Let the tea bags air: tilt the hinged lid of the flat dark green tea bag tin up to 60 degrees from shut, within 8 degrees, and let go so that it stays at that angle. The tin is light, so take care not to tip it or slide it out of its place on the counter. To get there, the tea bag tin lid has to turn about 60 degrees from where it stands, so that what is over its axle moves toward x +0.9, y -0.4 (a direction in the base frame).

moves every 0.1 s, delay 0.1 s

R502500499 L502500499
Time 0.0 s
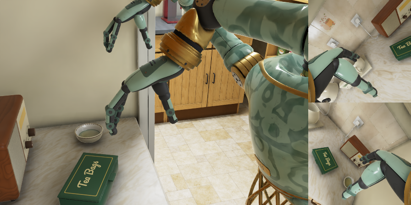C527 R483552429500600500403500476081t513490603i518589604m503590605e533539472 L494561354500600500597500525081t513510603i518411604m503411605e557524319

R497505499499497500500 L501504500502499501500
R490512499498494500500 L498509501505497504500
R483521498496490499500 L495516502508495506500
R477529497494486499500 L492522504511493508500
R474534497493484501500 L491524505513492509500
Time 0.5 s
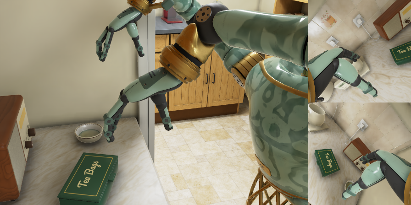C527 R477558428502600495407500464081t513490603i518589604m503590605e532542473 L492566355493599509595504530081t513510603i518411604m503411605e557525317

R475535497492484502500 L492524505513492508500
R479535496491486504500 L494524505512492508500
R483535494490487505500 L495522505512493508500
R486535494490487507500 L495520506511493507500
R489535493490488509500 L495520506511493506500
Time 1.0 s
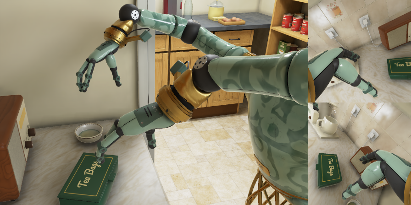C527 R464578425500598479421487440081t513490603i518589604m503590605e528553475 L486579359476592529589509545081t513510603i518411604m503411605e554529314

R492533493489490510500 L495521506511493506500
R495530492490492511500 L494521506510493506500
R498527492491493511500 L494521506510492506500
R501524492492494511500 L494522507511492507500
R503520492493496511500 L494523509512492508500
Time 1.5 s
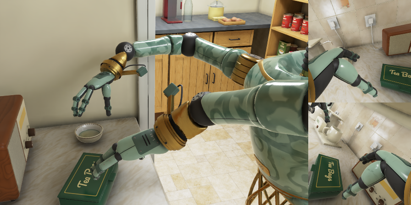C527 R459595421487590460437461433081t513490603i518589604m503590605e528564478 L482591364461582542580509559081t513510603i518411604m503411605e547535315

R504517493494497510500 L493525510513491508500
R505515494495497509500 L493527511513490508500
R505514494496497509500 L493527512513490507500
R505513494496497509500 L493526513513490507500
R506512494496497509500 L493527514513490508500
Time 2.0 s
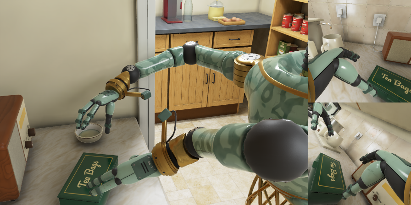C527 R460605418474582449449444435081t513490603i518589604m503590605e530571479 L476605371442563551568503574081t513510603i518411604m503411605e535550320

R506511494497498508500 L494525513511490507500
R506509495498499507500 L496521511510491506500
R505506496498499506500 L497516508508494505500
R504504497499499504500 L499511506505496503500
R503502498 L500506503503497502500
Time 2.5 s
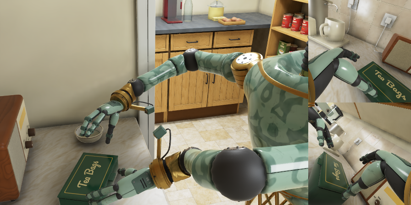C527 R462610416465575444459434437081t513490603i518589604m503590605e531577480 L472616378428546551556495583081t513510603i518411604m503411605e529567330

hold
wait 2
L502500499
hold
R504499498 L503500498
hold
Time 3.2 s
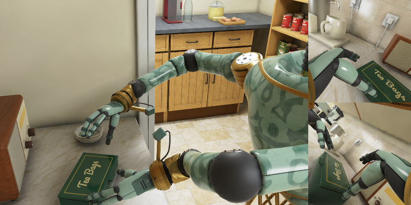C527 R462610415465575444460434437081t513490603i518589604m503590605e531577480 L472617378426545551554494584081t513510603i518411604m503411605e529570332

hold
hold
R502510498 L502510499
R502520497 L502521500
R501522496 L500523502
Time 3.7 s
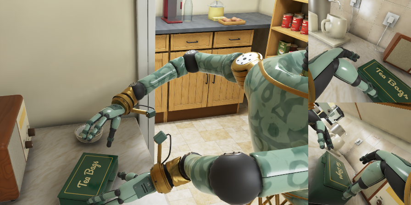C527 R462613415465575444460434437081t513490603i518589604m503590605e531578480 L473620378426545551554494584081t513510603i518411604m503411605e529571332

R500520495 L497521503
R501515493 L494515504
R502508491 L492509506
R501503491 L493504506
R501501491 L496500507
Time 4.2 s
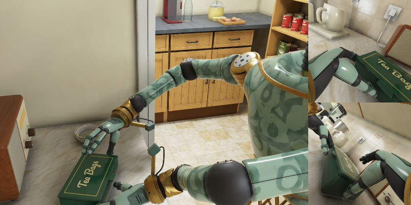C527 R462621411465575444460434437081t513490603i518589604m503590605e529584477 L469629381426545551554495584081t513510603i518411604m503411605e529578337

R501500491 L499499507
R501499491 L501499508500500499500
R501500490 L502499508502500498500
R501501490t503505502 L502499509504500497500
R501502493t506508504 L502499507506500496500i501505502
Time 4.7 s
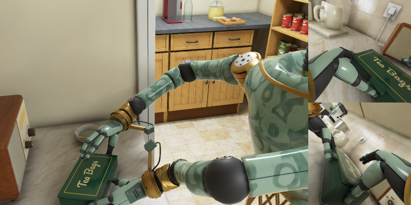C527 R461621407465576445460435436081t507482600i518589604m503590605e527584475 L468629384426545550553492585081t513510603i517406602m503408605e529579340

R501503495t509511505 L501499505507501495500i501507503m500503501
R501504496t511514506 L500499504508501495500i500509503m500505501
R501504496t513516507 L500498504509500495500i500510504m499506501
Rt514517507 L499497504509499494500t505501500i499510504m499507502
Rt514518506 L499497504509498494500i498511504m498509502e501501496
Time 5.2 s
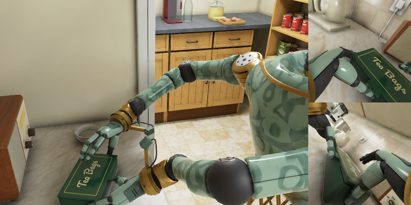C527 R461622407465576446460435435081t507483600i518589604m503590605e527585474 L467628384429544554550477584081t506510603i519406602m505405604e529578338

Rt515519506 L499496504509498494500t511501500i498513504m498510502
Rt515519506 L499497504509498494500t514502501i497513504m498511502
Rt516521506 L501498504i498513504m499513502
Rt516522506 Lt504500500i498513504m499513502
R502500493t516523506 Li498514504m499514502
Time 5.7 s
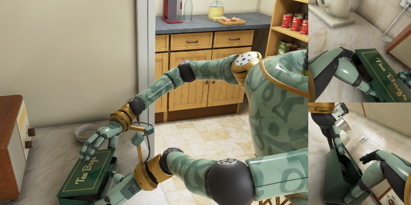C527 R461622408465577446460436435081t509484601i518589604m503590605e527584474 L466626384429544555543466583081t516512603i518408603m504405604e529577336

Rt517524506 Lt500499500m499515502
R502500494t517525506 L503500504t499499500i499514504m499516502
R504499501496500501500t517526506 L502499498t497500500i499515504m499516503
R505498510t516526505 L501498491t497500500m499516503
R505498515 L501498487t497500500m499515502
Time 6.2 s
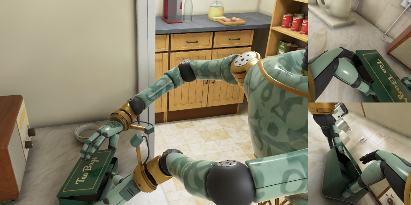C527 R462622410465576445460435435081t517491604i518589604m503590605e528584475 L466626382430544555543465583081t515511603i517413605m503411605e529577334

R505496518t507517502 L501497486
R506487519t503508501 L499492491499501502500i500502500m500505500
R507477518t494493500 L496484496495501504500i501492498m501496500
R509467514500500500500t488483497 L493477500492502505500i501489497m501490499
R510461511t488483497 L491473500490502506500i501491498m501489499
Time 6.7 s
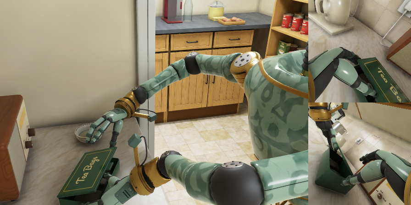C527 R464615420464575444460433437073t523504607i518589604m503590605e533580480 L464621378429544555547470583079t513510603i517418606m503420607e529574330

R511458508 L489473500490502507500i500495499
R512458505t496494498 L487474501491503507500m500496499
R512462503 L488479500492503506500
R511468502 L490484500494502505500
R509476501 L493490500496501503500
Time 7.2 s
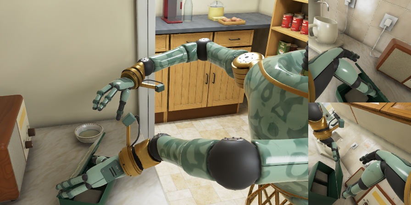C527 R469593424464575444460434437081t513490603i518589604m503590605e541570486 L456608379427545551553491584081t512510603i518411604m503410605e528566334

R507484500 L496495500498501502500t501500499
R504492499 L499497500499500501500
L501499499
Lt501499500
R502500499
Lt500499501
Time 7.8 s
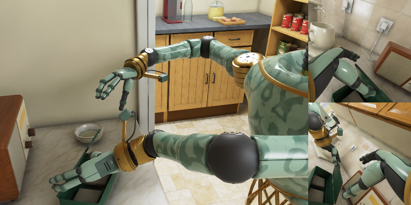C527 R471587424464575444460434437081t513490603i518589604m503590605e544568487 L454606379426545550554495584081t513510602i518411604m503410605e528565335

L504500498t500499501
L511500496t500500501
L519499491t500501500
L525495481
L527492472
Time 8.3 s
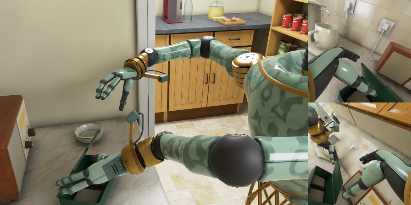C527 R471588424464575444460434437081t513490603i518589604m503590605e544568487 L459605376426545550554495584081t513510603i518411604m503410605e529564332

L523489463e513491464
L518487460
L511488467
L506491478
L503495489
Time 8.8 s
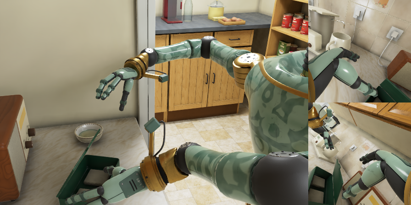C527 R471587424464575444460434437081t513490603i518589604m503590605e544569487 L469599358426545550554494584081t513510603i518411604m503410605e536557314

hold
hold
hold
hold
hold
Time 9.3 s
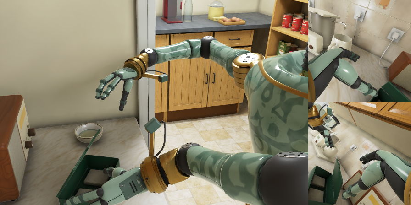C527 R471588424464575444460434437081t513490603i518589604m503590605e544568487 L469599357426545550554495584081t513510603i518411604m503410605e538556312

hold
hold
hold
hold
hold
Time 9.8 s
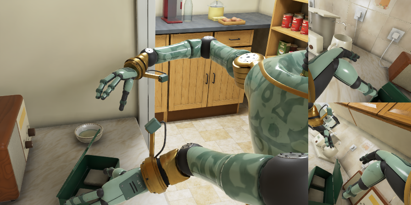C527 R471587424464575444460434437081t513490603i518589604m503590605e544568487 L469599357426545550554495584081t513510603i518411604m503410605e538556312

hold
hold
hold
hold
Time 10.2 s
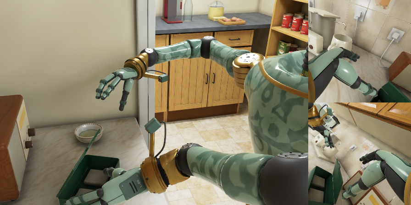C527 R471588424464575444460434437081t513490603i518589604m503590605e544568487 L469599357426545550554495584081t513510603i518411604m503410605e538556312

hold
hold
hold
hold
hold
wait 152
done
